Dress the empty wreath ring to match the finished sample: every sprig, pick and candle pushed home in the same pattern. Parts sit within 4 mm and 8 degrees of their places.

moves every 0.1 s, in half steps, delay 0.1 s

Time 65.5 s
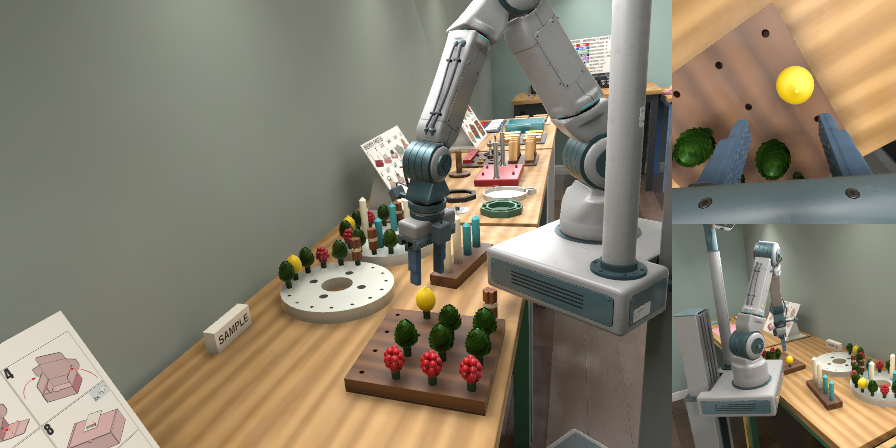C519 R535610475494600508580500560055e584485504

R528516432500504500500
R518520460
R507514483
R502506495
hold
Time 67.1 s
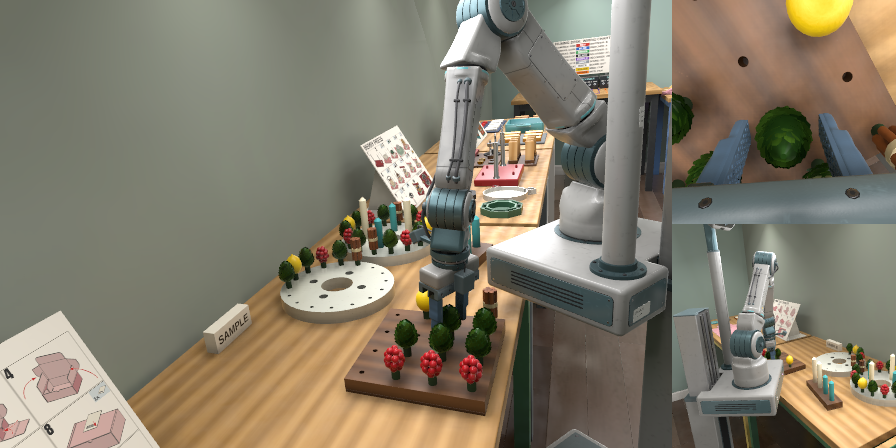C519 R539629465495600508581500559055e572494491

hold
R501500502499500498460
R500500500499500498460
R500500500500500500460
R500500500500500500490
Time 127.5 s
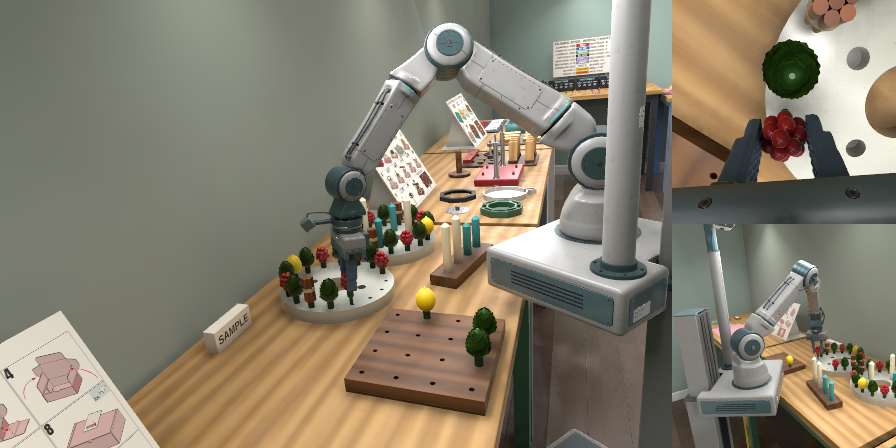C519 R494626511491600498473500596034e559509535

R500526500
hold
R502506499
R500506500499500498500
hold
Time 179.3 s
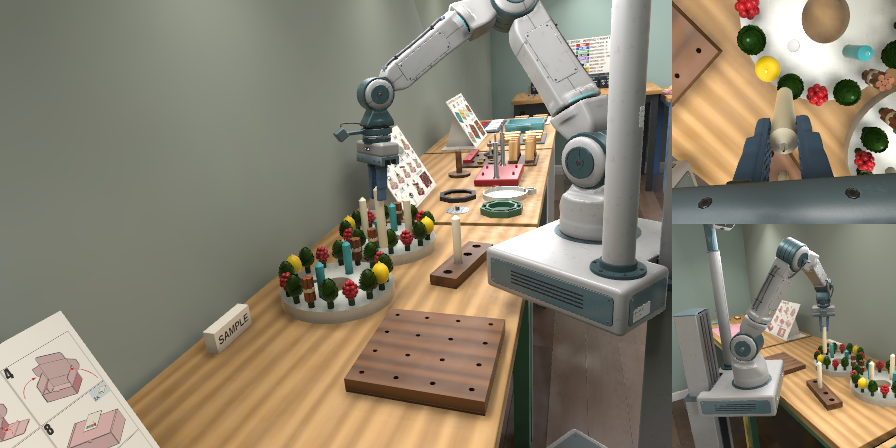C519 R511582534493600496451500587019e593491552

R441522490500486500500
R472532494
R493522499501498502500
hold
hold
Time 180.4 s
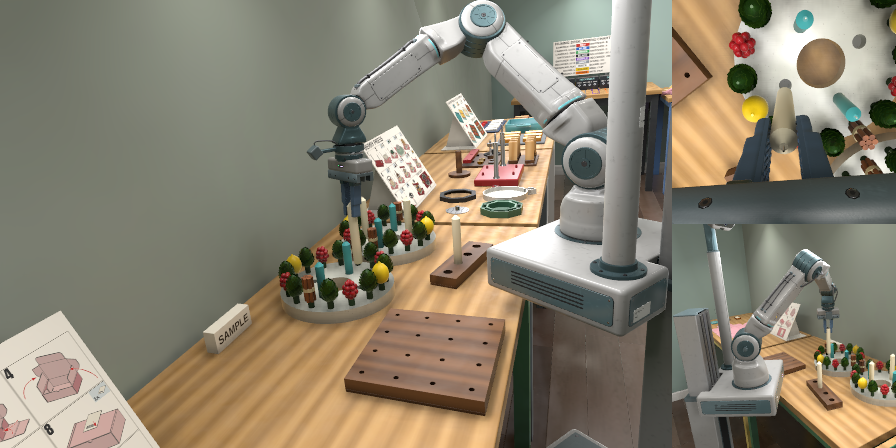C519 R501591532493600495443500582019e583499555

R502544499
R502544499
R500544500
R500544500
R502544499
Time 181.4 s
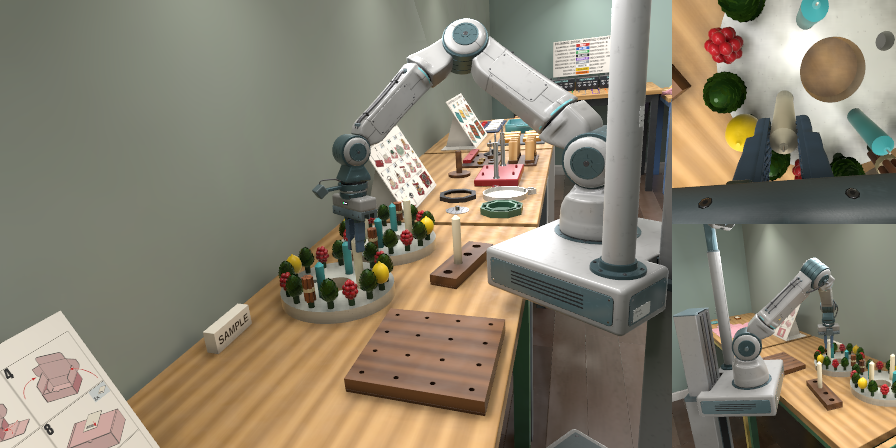C519 R500611532493600496443499582019e575507557

hold
R501508502498500501514
hold
R500506500500500500500
hold
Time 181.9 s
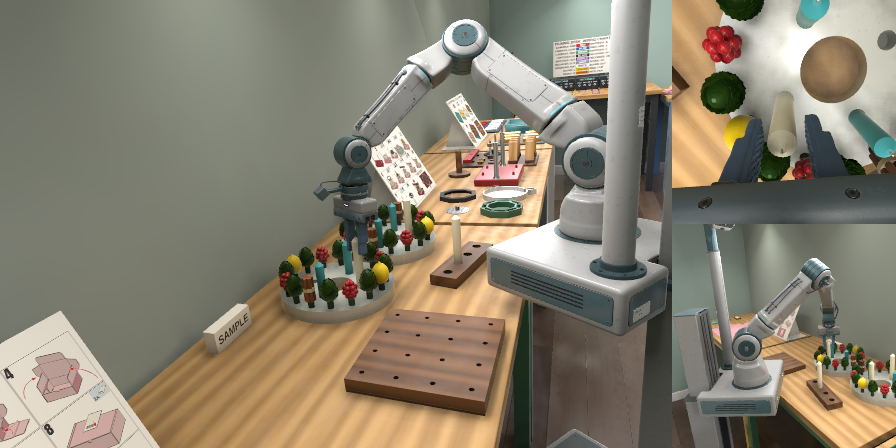C519 R501612532493600495443500582033e575507558

hold
hold
hold
hold
R500480500
R503460501500502500500
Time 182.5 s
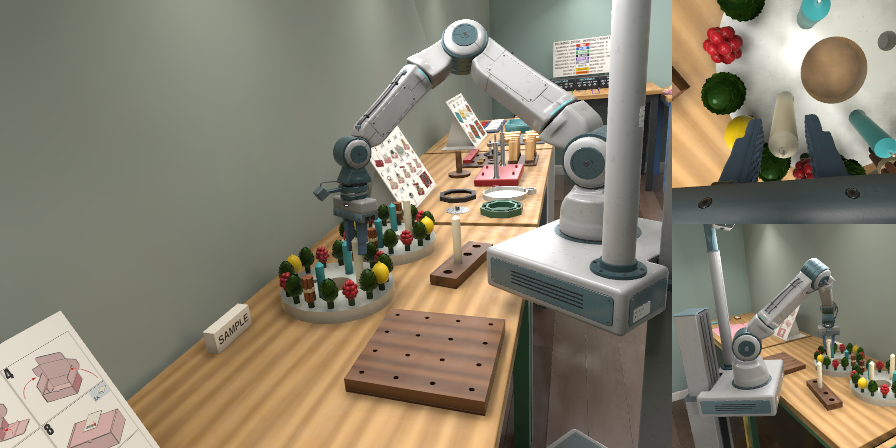C519 R500611532493600495443500582033e576506557

R513442504500514500500
R525438510500528500500
R539448514500536500500e551454485
R547466517500538500500
R550482519499540498500
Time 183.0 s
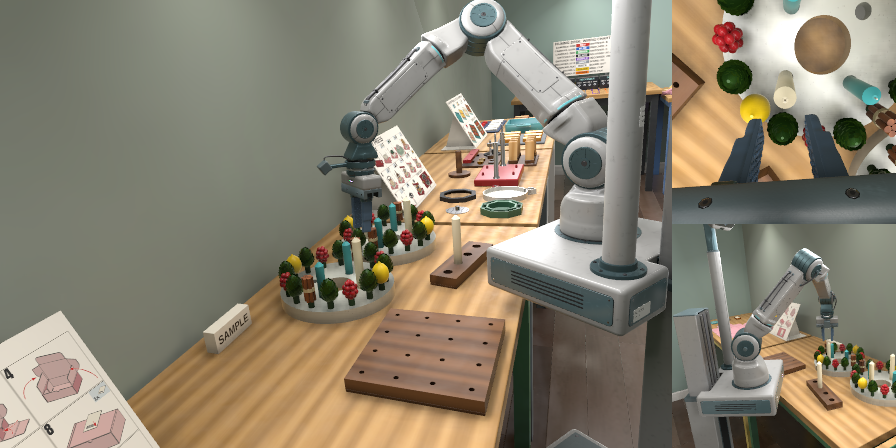C519 R508598534491600497464500593033e587496553

R549490518499540498500
R548496516500538500500
R547498517500538500500
R544500516500538500500
R544502516500538500500
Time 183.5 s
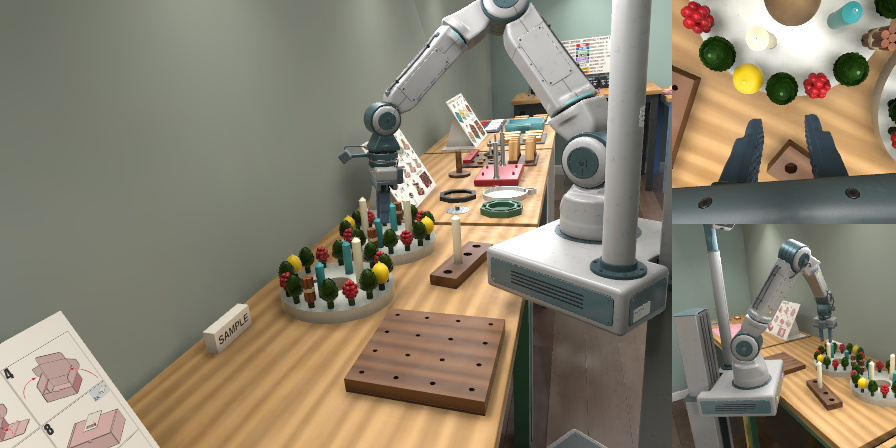C519 R521597539491600500499500600033e597487547

R543502514500538500500
R544500516499538498500
R542500517499538498500
R541500515500538500500
R543500514500538500500
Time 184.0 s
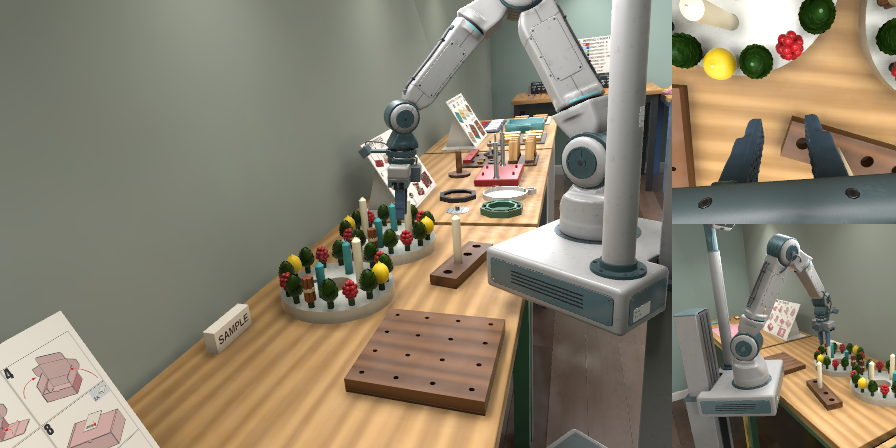C519 R532597543491600503534500594033e603482540

R543500514500538500500
R544502516502538499500
R546502515500538500500
R548500514499538498500
R549500518499538498500
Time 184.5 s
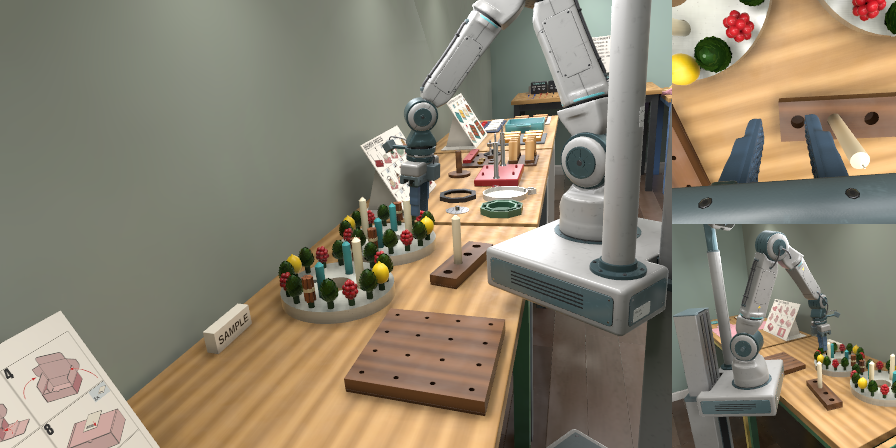C519 R544597546493600505564500577033e610478532

R552502518500538500500
R555502519500538500500
R562502520502538499500
R565504521502536499500
R554512518500526500500
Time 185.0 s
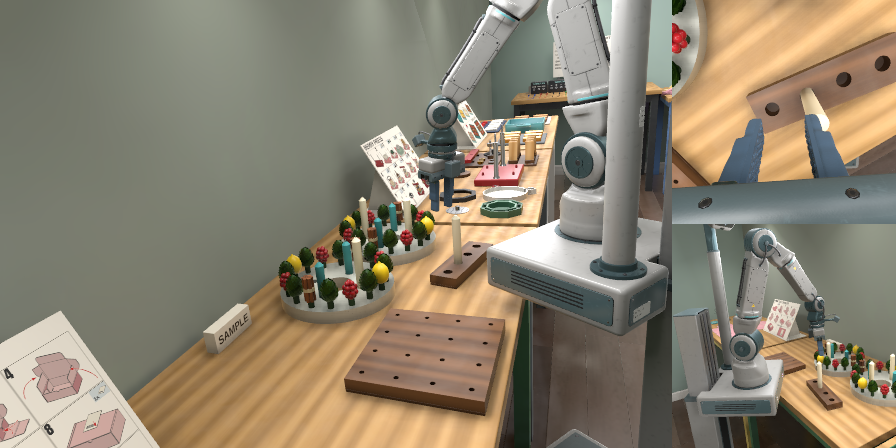C519 R559598551495600508586500550033e616475524

R539520511499514498500
R519516506499506498500
hold
hold
hold
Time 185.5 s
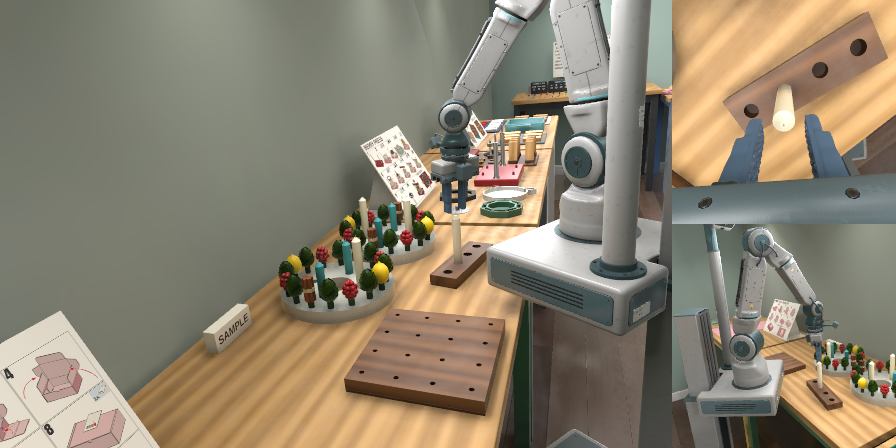C519 R564601553496600508590500544033e617475525

hold
R500512500
R500524500
R500540500
R500546500
R500542500e473516540
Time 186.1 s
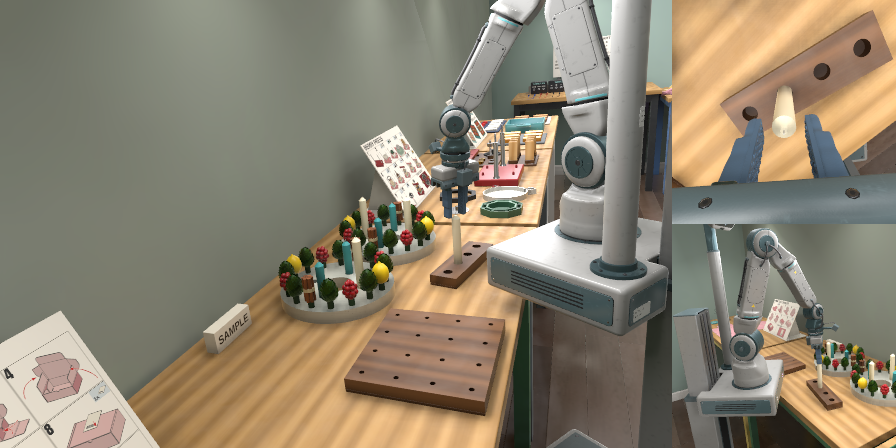C519 R564607553496600508590500544033e612477531

R500532500e480512531
R502518499
hold
hold
R500498500501500502467
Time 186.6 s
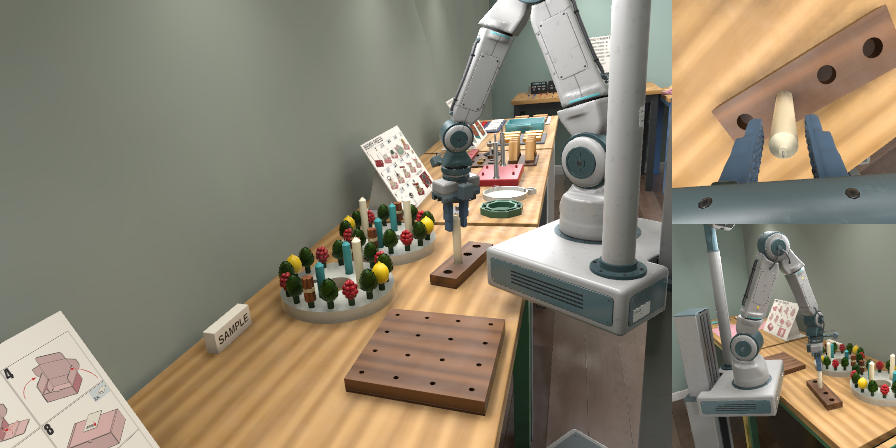C519 R564613553496600508590500544033e609479535

hold
R500500500500500500500
hold
hold
hold
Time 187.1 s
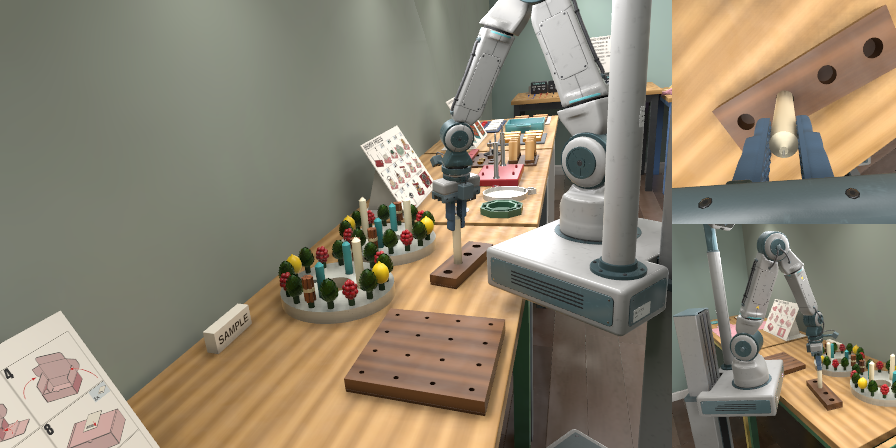C519 R564613553496600508590500544020e609479535

R500480500
R498458501
R491432500500504500500
R478418500500508500500
R445424499500512500500
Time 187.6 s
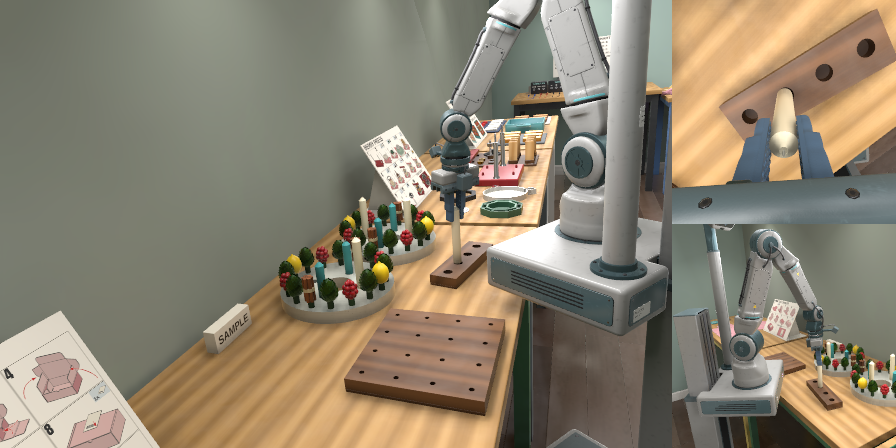C519 R563602553496600508591500542020e616475525

R415440496500516500500
R395458497500520500500
R388470496500522500500
R388476496500524500500
R388476496500526500500
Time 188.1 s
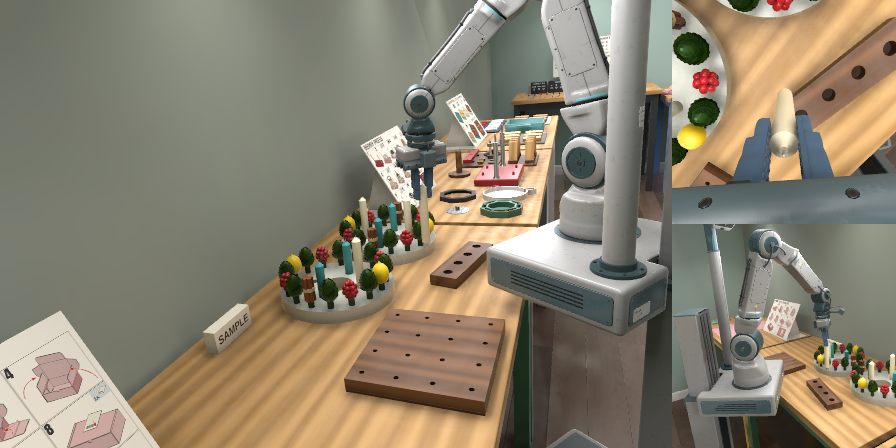C519 R539589552498600509596500527020e606479532

R388476496501528502500
R389476494501528502500e428538534
R389478494501528502500
R388478496500526500500
R387476495500524500500
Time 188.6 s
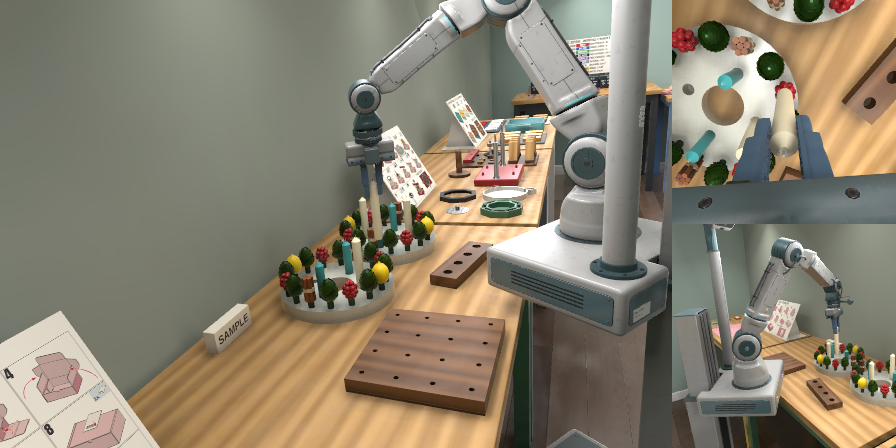C519 R509582551500600509600500501020e586489540

R387476495501524502500
R388480496501524502500
R390490495501522502500
R402512496501516502500
R419534496501512502500
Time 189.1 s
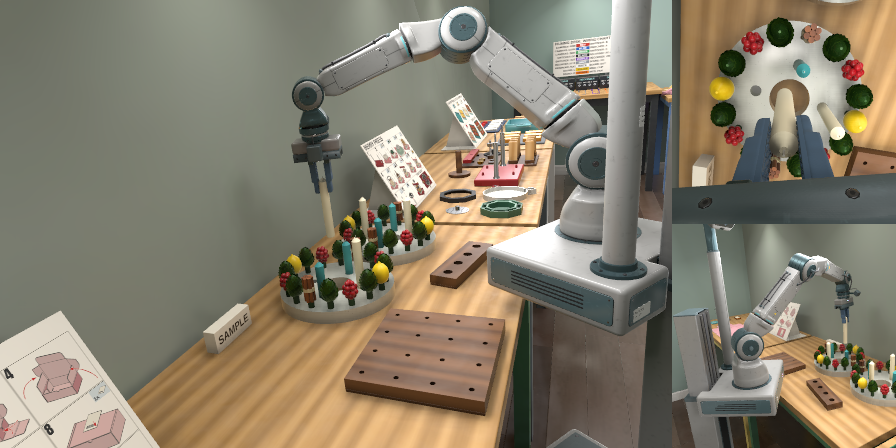C519 R480578550502600508598500480020e563507539

R452546498501508502500
R480544501
R496524502
hold
R500500500
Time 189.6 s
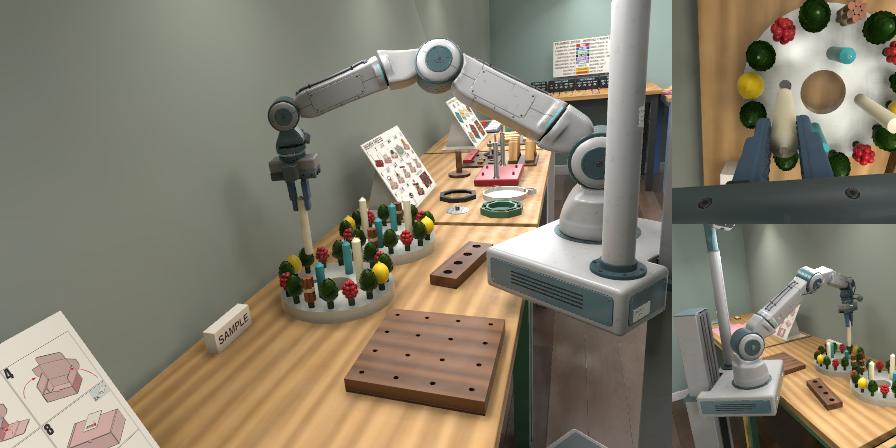C519 R471587549502600509597500476020e556515538

hold
R502502499
R501510497
R501522497
R500536496
